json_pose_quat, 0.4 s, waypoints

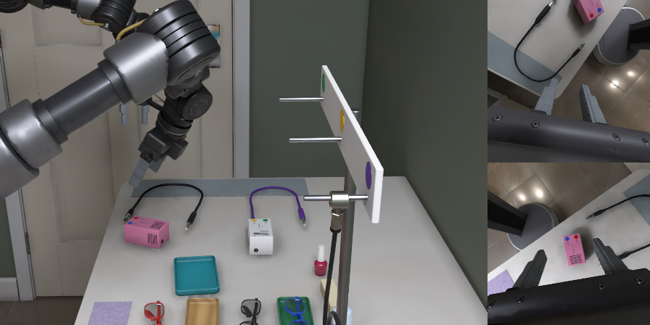R 502 -87 165, -23 45 -86, 89 46 0, 76. L 595 91 216, -13 -11 -99, -94 32 8, 36. Camera -210 -1195 730, 61 69 -38, 75 -66 0
{"right": {"position": [0.502, -0.087, 0.165], "rotation": [0.223, -0.501, -0.825, -0.135], "gripper": 0.076}, "left": {"position": [0.595, 0.091, 0.216], "rotation": [0.084, 0.582, -0.809, 0.008], "gripper": 0.036}}

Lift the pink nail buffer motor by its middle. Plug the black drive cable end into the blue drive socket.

{"right": {"position": [0.502, -0.086, 0.146], "rotation": [0.223, -0.502, -0.825, -0.135]}, "left": {"position": [0.582, 0.081, 0.186], "rotation": [0.103, 0.179, -0.977, 0.061]}}
